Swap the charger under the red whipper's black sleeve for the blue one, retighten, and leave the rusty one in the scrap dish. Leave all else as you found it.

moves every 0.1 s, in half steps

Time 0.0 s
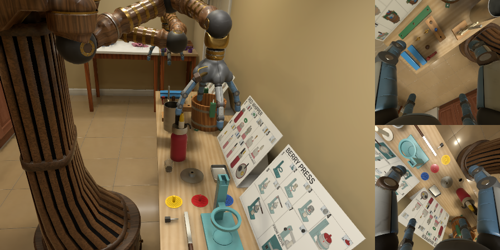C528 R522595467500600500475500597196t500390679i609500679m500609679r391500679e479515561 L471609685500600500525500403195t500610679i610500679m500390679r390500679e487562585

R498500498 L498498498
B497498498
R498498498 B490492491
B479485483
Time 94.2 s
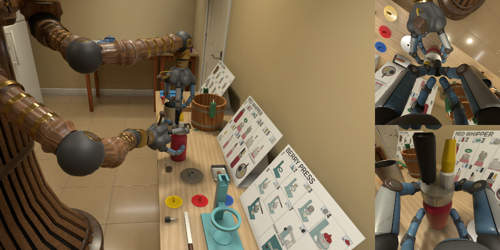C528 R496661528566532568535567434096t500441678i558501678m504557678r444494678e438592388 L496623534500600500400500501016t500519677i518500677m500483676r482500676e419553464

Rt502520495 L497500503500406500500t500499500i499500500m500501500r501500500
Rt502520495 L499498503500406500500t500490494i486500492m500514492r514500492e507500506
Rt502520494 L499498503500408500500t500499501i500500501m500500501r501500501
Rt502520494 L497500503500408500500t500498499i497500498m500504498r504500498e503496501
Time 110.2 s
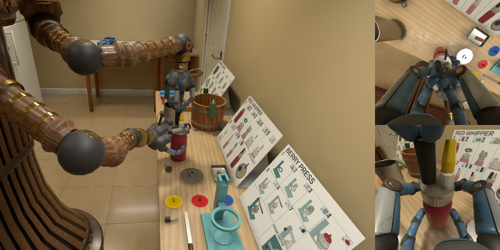C528 R496661528566533568534567434096t500442678i558501678m504557678r444495678e438591388 L496625534500600500596499472015t500517679i517500678m500483679r482500679e419555464

Rt502520494 L496510501500594500500e503510503
Rt502520494 L497510503500596500500i501501501r502499500e504518505
Rt502520494 L497510503500596500500m500500501e504516505
Rt502520494 L497510503500596500500e504516505
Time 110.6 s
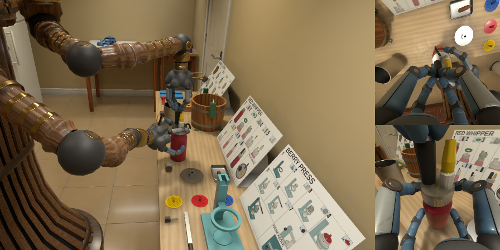C528 R496661528566533568534567434096t500442678i558501678m504557678r444495678e438591388 L496625534501600500561499421015t500517679i517500679m500483679r482500679e419556464

Rt502520494 L497512503500596500500e504516505
Rt502520494 L497512503500596500500t500501500e504516505
Rt502520494 L497512503501594502500e503512503
Rt502520494 L497512503501594502500
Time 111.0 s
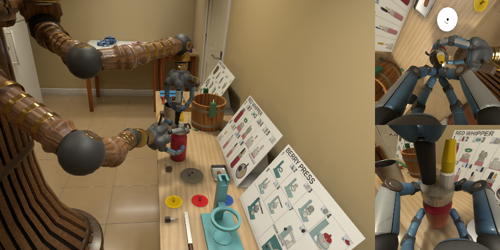C528 R496661528566533568534567434096t500442678i558501678m505557678r444495678e438591388 L496625534500600500493500400015t500518679i517500679m500483679r483501679e419558464

Rt502520494 L497510503500596500500m500499500
Rt502520494 L497510503500596500500r501498499e501518504
Rt502520494 L497512503500596500500e504510505
Rt502520494 L497510503498596501500t500500501
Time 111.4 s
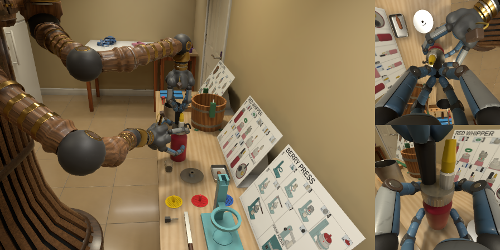C528 R496661528566533568534567434096t500442678i558501678m504557678r444495678e438591388 L496625534501600500428501430015t500518679i518500679m500483679r483500679e419560464

Rt502520494 L497510503500594500500
Rt502520494 L499510503500594500500t500500501e501518504
Rt502520494 L497510503501596502500e505516507
Rt502520494 L497510503501596502500m499500501e505518507
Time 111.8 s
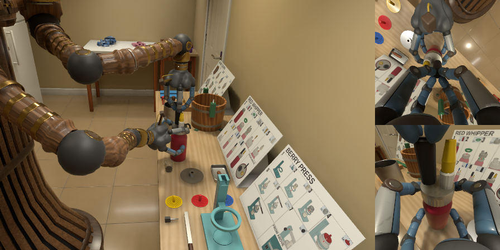C528 R496661528566533568534567434096t500442678i558501678m504557678r444495678e438591388 L496625534500600500400500504015t500517679i518499679m500482679r483500678e419562464

Rt502520494 L497510503500596500500i500501500e501518504
Rt502520494 L497510503500596500500r501499500e502522506
Rt502520494 L497510503500594500500e502520506
Rt502520494 L497512503500594500500i499502500e502520506
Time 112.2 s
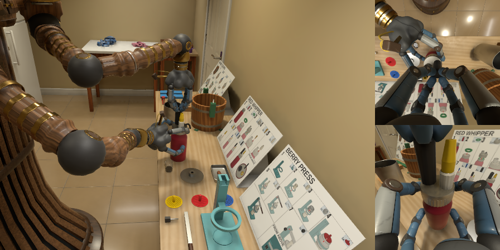C528 R496661528566533568534567434096t500442678i558501678m504557678r444495678e438591388 L496625534501600500428501569015t500517679i518499679m500482679r483500679e419565465

Rt502520494 L497512503500596500500e502520506
Rt502520494 L497510503501596502500e503524507
Rt502520494 L499510503501596502500m500500499e503524507
Rt502520494 L499512503500596500500e503522507
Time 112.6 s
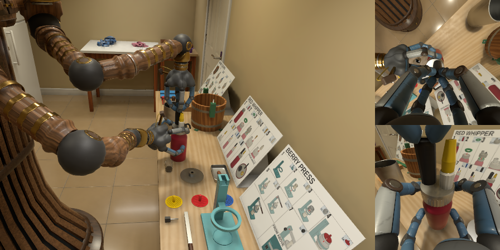C528 R496661528566533568534567434096t500442678i558501678m504557678r444495678e438591388 L496625534500600500492500600015t500517679i517500679m500482679r483500679e419569465

Rt502520494 L497512503500594500500t500500499e504524509
Rt502520494 L497510503500592500500m500501500e504524509
Rt502520494 L497510503500564500500i499503500e502516506
Rt502520494 Le501510504
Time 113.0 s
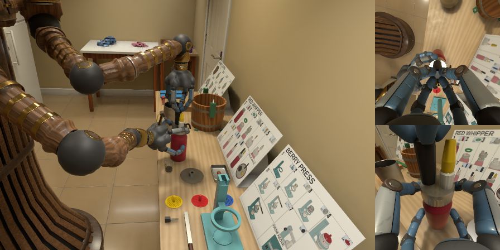C528 R496661528566533568534567434096t500442678i558501678m504557678r444495678e438591388 L496626534501600500544500590016t500517678i517500679m500482679r482500679e419572466

Rt502520494 L497510503500506500500
Rt502520494
Rt502520494 Lt500500501r502499500
Rt502520494 L497502503m500501500
Rt502520494 L497492503501498502500
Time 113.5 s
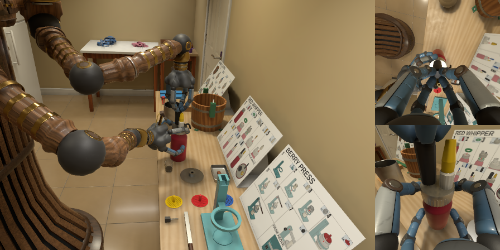C528 R496661528566533568534567434096t500442678i558501678m504557678r444495678e438591388 L496625534501600500545500589016t500518679i517500679m500482679r483500679e418572466

Rt502520494 L497492503500468500500
Rt502520494 L497496503500430500500i500499500e504486500
Rt502520494 L498498501498412501500r500501500
Rt502520494 L498498501498408501500r499501500e507482501
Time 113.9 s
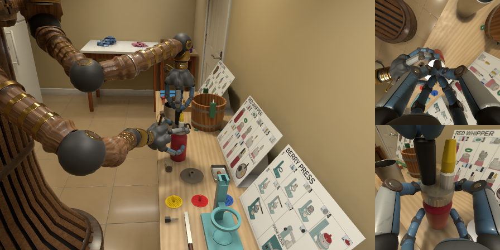C528 R496661528566533568534567434096t500442678i558501678m504557678r444495678e438591388 L496624534500600500502500600015t500518679i517501679m500483679r484499679e419570466

Rt502520494 L499498503500408500500
Rt502520494 L499498503500408500500i500499500e504484500
Rt502520494 L496500501500408500500
Rt502520494 L496500501500408500500e505488502
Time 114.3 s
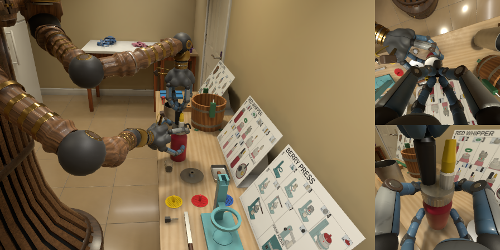C528 R496661528566533568534567434096t500442678i558501678m504557678r444495678e438591388 L496624534500600500435500576015t500518679i517500679m500483679r483500679e419566465

Rt502520494 L499500503500406500500
Rt502520494 L499498503500406500500e505488502
Rt502520494 L499498503500408500500
Rt502520494 L499498503500408500500e505488502
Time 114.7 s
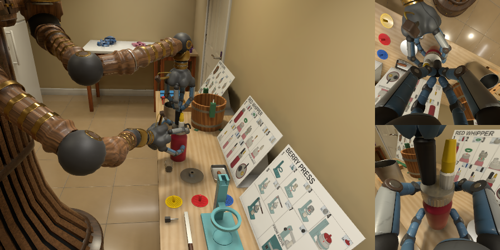C528 R496661528566533568534567434096t500442678i558501678m504557678r444495678e438591388 L496624534500600500403500523015t500518679i517500679m500483679r483500679e419564464

Rt502520494 L497500503500408500500
Rt502520494 L497500503500408500500e505488502
Rt502520494 L499500503500408500500
Rt502520494 L498498501500406500500
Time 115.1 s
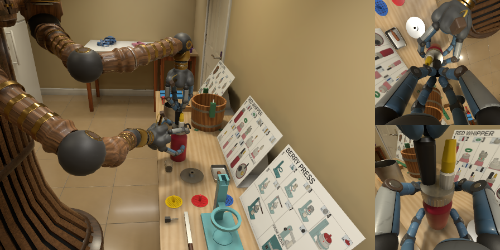C528 R496661528566533568534567434096t500442678i558501678m504557678r444495678e438591388 L496624534500600500412500453015t500518679i517500679m500483679r483500679e419561464

Rt502520494 L498498501500406500500e506492504
Rt502520494 L499500503499408498500
Rt502520494 L497500503499408498500e506492504
Rt502520494 L497500503500408500500
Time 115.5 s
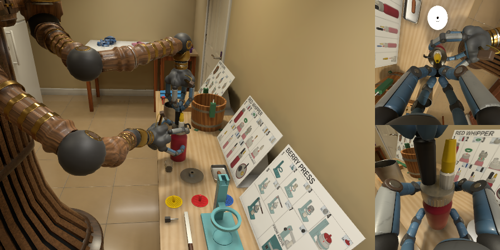C528 R496661528566533568534567434096t500442678i558501678m504557678r444495678e438591388 L496624534500600500474500403015t500518679i517500679m500483679r483500679e419559464

Rt502520494 L499498503500408500500e506492504
Rt502520494 L499498503500408500500
Rt502520494 L498498501500406500500e506494504
Rt502520494 L496500501500406500500
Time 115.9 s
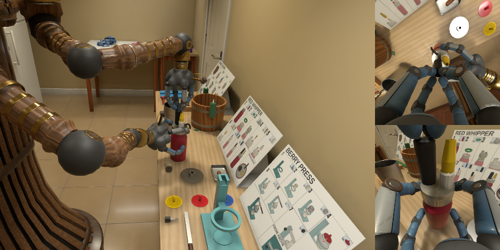C528 R496661528566533568534567434096t500442678i558501678m504557678r444495678e438591388 L496624534500600500544500410015t500518679i517500679m500483679r483500679e419557464

Rt502520494 L497500503500408500500e503492501
Rt502520494 L499498503500408500500
Rt502520494 L499498503500408500500
Rt502520494 L497500503500408500500e503494501
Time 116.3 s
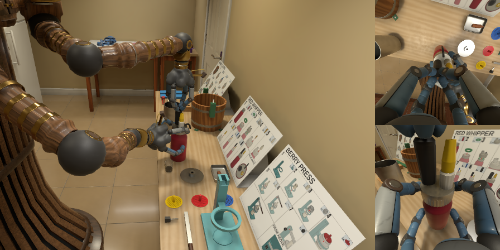C528 R496661528566533568534567434096t500442678i558501678m504557678r444495678e438591388 L496624534500600500593500462015t500518679i517500679m500483679r483500679e419556464

Rt502520494 L498500501500408500500
Rt502520494 L498498501500408500500
Rt502520494 L499498503502406499500e503498503
Rt502520494 L497500503500406500500
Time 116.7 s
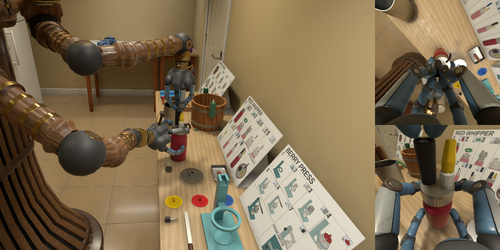C528 R496661528566533568534567434096t500442678i558501678m504557678r444495678e438591388 L496624534500600500594500533015t500518679i517500679m500483679r483500679e419555464

Rt502520494 L496506501500432500500
Rt502520494 L499518503500472500500
Rt502520494 L499518503500520500500t500500499e507508506
Rt502520494 L497516503500566500500e503508503
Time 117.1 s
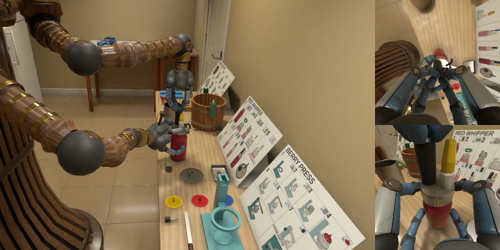C528 R496661528566533568534567434096t500442678i558501678m504557678r444495678e438591388 L496625534500600500584500554015t500517679i517499679m499483679r482500679e419555464

Rt502520494 L499514503500590500500i500501500m501500500e503512503
Rt502520494 L499514503500596500500e504520505
Rt502520494 L499514503500598500500e504518505
Rt502520494 L497514503500598500500e504516505
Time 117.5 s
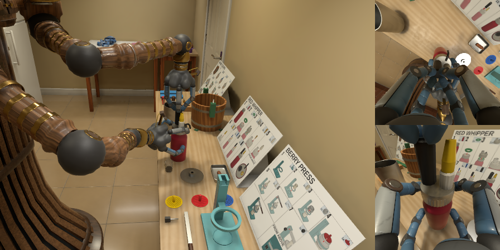C528 R496661528566533568534567434096t500442678i558501678m504557678r444495678e438591388 L496626534501600500599499487015t500518678i517499679m499483679r482500679e419556464

Rt502520494 L497514503500598500500t500499501e504516505
Rt502520494 L499514503500596500500i500501500e504516505
Rt502520494 L499514503500596500500e504516505
Rt502520494 L497514503500598500500m502500501e504516505
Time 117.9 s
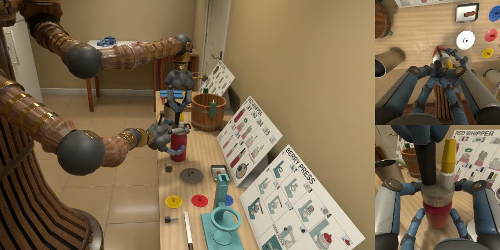C528 R496661528566533568534567434096t500442678i558501678m504557678r444495678e438591388 L496626534501600500565499424015t500517679i517499679m499483679r482500679e419558464

Rt502520494 L497514503501598502500i500502500
Rt502520494 L497514503501596502500
Rt502520494 L497514503500596500500e501520504
Rt502520494 L497514503500596500500r501501500e505516507
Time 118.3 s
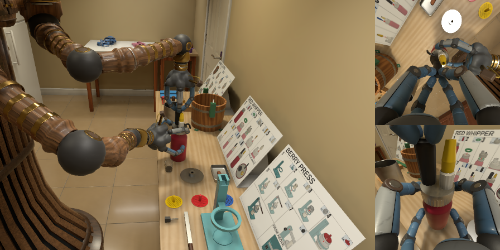C528 R496661528566533568534567434096t500442678i558501678m504557678r444495678e438591388 L496626534501600500497500400015t500517679i518500679m500483679r483500679e419561464

Rt502520494 L497514503500596500500e505518507
Rt502520494 L497514503500596500500e505518507
Rt502520494 L497514503501598502500t500500499e505520507
Rt502520494 L497514503501598502500m501499500e506524509
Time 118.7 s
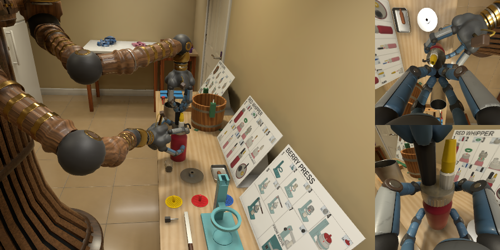C528 R496661528566533568534567434096t500442678i558501678m504557678r444495678e438591388 L496626534501600500438500422015t500517679i518500679m500483679r483500679e419563464

Rt502520494 L497514503500596500500e502522506
Rt502520494 L497514503500596500500e502520506
Rt502520494 L497512503501596502500i499502500e502520506
Rt502520494 L497512503501598502500
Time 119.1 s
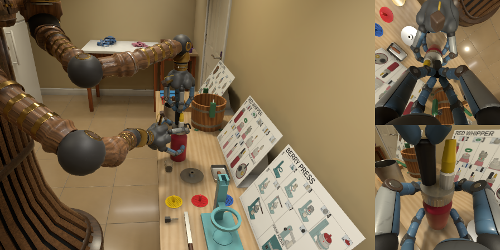C528 R496661528566533568534567434096t500442678i558501678m504557678r444495678e438591388 L496626534501600500400501492016t500518678i518498679m499482679r483502679e418566465

Rt502520494 L497512503498598501500
Rt502520494 L497512503498596501500t500500501i499505500m503500500e503522507
Rt502520494 L497512503500596500500t500499501i498506500m504501500r500495500e503520507
Rt502520495 L496512501500598500500i498508500e500524506
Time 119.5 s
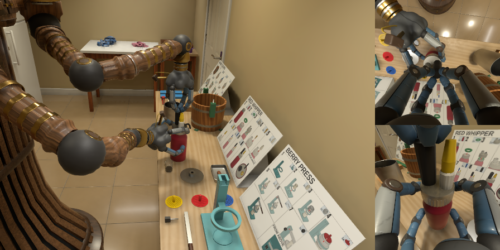C528 R496661528566533568534567434096t500442678i558501678m504557678r444494678e438591388 L496626534500600500420501561017t500518679i519497679m498481679r483505679e419570466

Rt502520494 L498512501500586500500m505502500e500524506
Rt502520494 L499512503501550502500i497508499m506502499r501493499
Rt502520494 Lt500498499i497507499m507503499r501492499
Rt502520494 L499512503500504500500
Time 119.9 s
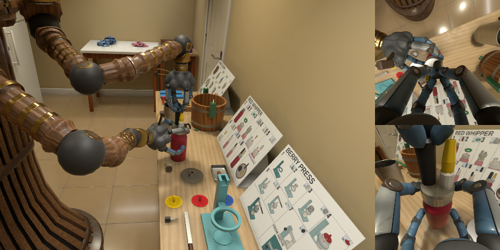C528 R496661528566533568534567434096t500442678i558501678m504557678r444495678e438591388 L496626534500600500450500586018t500518680i519499680m497481680r482503679e419572466

Rt502520494 Lt500498498i496507498m508504498r502492499
Rt502520494 L497508503t500501498i500507498m508500499r499493500
Rt502520494 L497500503t500508498i506507497m508494498r492494499e504488500
Rt502520494 L497492503500494500500t500511498i510506497m506490498r489495499e504462494
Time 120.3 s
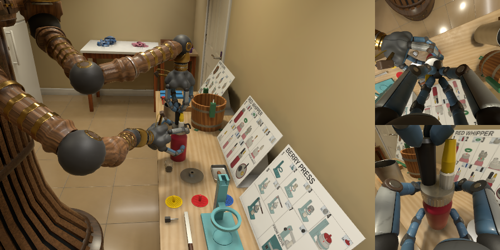C528 R496661528566533568534567434096t500442678i558501678m505557678r444495678e438591388 L496626534500600500450500586020t500520679i520503679m502480679r481498679e419571466

Rt502520494 L496490501500464500500t500509500i510499500m501490499r490500500e504458494
Rt502520494 L498494501500438500500t500503501i505495502m496495501r496504501e503472497
Rt502520494 L499498503500428500500i501495502m495499501r499505501
Rt502520494 L499500503500428500500t500499501m496501501
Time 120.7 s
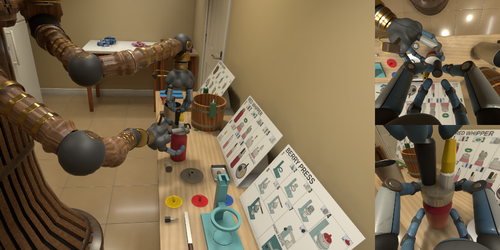C528 R496661528566533568534567434096t500442678i558501678m504557678r444495678e438591388 L496625534500600500424500565039t500529678i529502678m503471678r471498678e419564465

Rt502520494 L499500503500428500500i500498500r501502500e503494501
Rt502520494 L496504501500436500500i500499500
Rt502520494 L496514501500464500500
Rt502520494 L499522503
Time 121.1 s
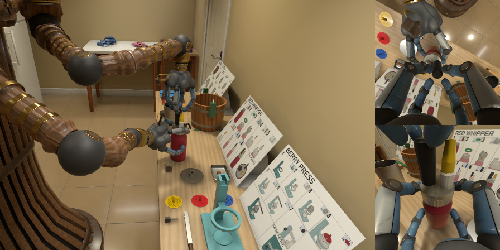C528 R496661528566533568534567434096t500442678i558501678m504557678r444495678e438591388 L495626534500600500402500521037t500528679i528500679m500472679r472500679e418564464

Rt502520494 L499518503
Rt502520494 L499512503
Rt502520494
Rt502520494 L497502503
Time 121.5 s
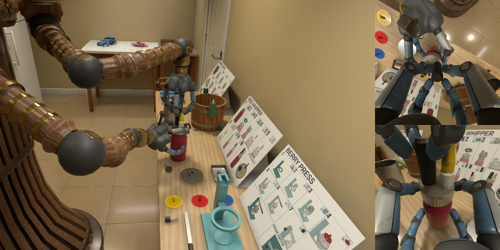C528 R496661528566533568534567434096t500442678i558501678m504557678r444495678e438591388 L496630534500600500402500519037t500528679i528500679m500472679r472500679e418566464

Rt502520494
Rt502520494
Rt502520494 Lt500496500i496500500m500503500r503500500
Rt502520494 L499500503500496500500t500495500i495500500m500504500r504500500
Rt502520494 Lt500495500i495500500m500505500r505500500
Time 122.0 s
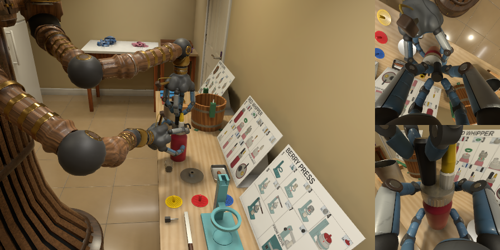C528 R496661528566533568534567434096t500442678i558501678m504557678r444495678e438591388 L496630534500600500402500519034t500526679i527500679m500473679r473500679e418566464

Rt502520494 L499498503500496500500t500495500i495500500m500505500r505500500
Rt502520494 L497498503500494500500t500499500i500500499m499500500r505500500
Rt502520494 Lt500494496i491500495m500509495r508500496
Rt502520494 Lt500486492i479500488m500520488r518500489
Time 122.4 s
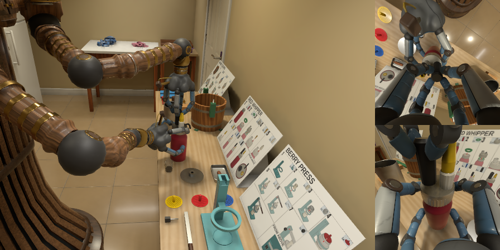C528 R496661528566533568534567434096t500442678i558501678m504557678r444495678e438591388 L496630534500600500401500515028t500523680i525500679m500475679r477500679e418566464

Rt502520494 L498500501500514500500t500486492i478500488m500521488r519500488e506496504
Rt502520494 L498498501500528500500t500486492i477500488m500522488r519500489
Rt502520494 L499496503499532498500r519499489
Rt502520494 L499496503499532498500t500486492i477501487r520498488
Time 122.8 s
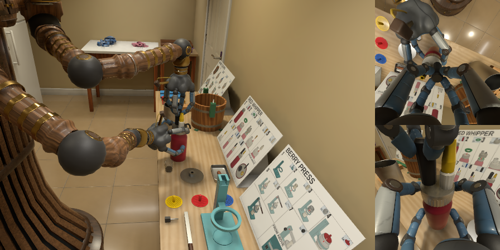C528 R496661528566533568534567434096t500442678i558501678m504557678r444494678e438591388 L496630534500600500404500528025t500521678i523499678m498477678r478502678e418566464

Rt502520494 L497498503500532500500t500484491i475502485m504525485r524496486
Rt502520494 L497498503500534500500t500481489i473504483m506528483r527495483
Rt502520494 L499496503500534500500t500480488i472505482m507530481r529493481e507502506
Rt502521494 L499496503500532500500i472506482m508530481
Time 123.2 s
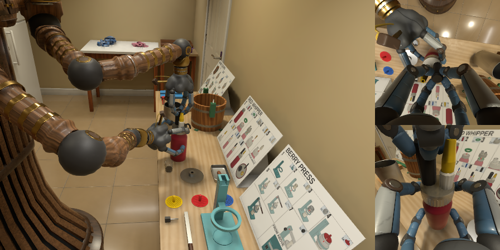C528 R496661528566533567534567434096t500441678i558501678m504557678r444494678e438591388 L496630534500600500416500554024t500521678i521497678m496477678r478504678e418568465

Rt502521494 L499496503500534500500i472507482r529492481
Rt502520494 L499496503500530500500m509530481
Rt502520494 L499496503500516500500
Rt502521494 Li472509482m511530481r529490481
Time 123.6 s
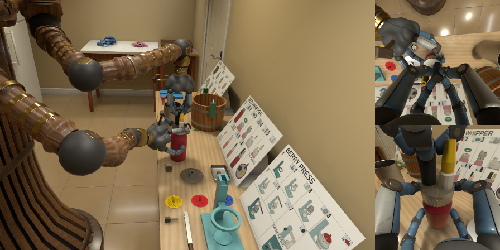C528 R496661528566533567534567434096t500441678i557501678m504557678r444494678e438591388 L496630534500600500427500568024t500521678i521496678m495478678r478504678e418569465

Rt502521494r527524490
Rt502521494 Li472511482m512530481r529489481
Rt502521494 L497496503498504501500
Rt502520494 Lt499481489i472512482m513530481r529488481
Rt502520494 L499496503500510500500e505494502
